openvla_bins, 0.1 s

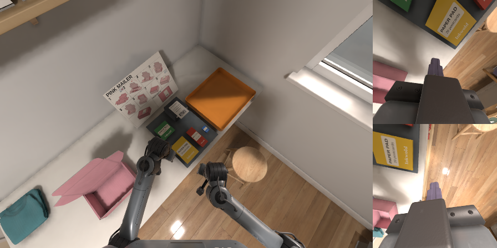R 94 249 740, -7 33 94, 92 38 -6, 0. L -93 175 766, 8 40 91, 92 32 -22, 0. Base. Head 0 69. Camera 933, 0 -36 -93

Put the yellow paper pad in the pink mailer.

126 124 134 128 130 135 0 129 121 135 128 131 135 1 128 128 128 128 128
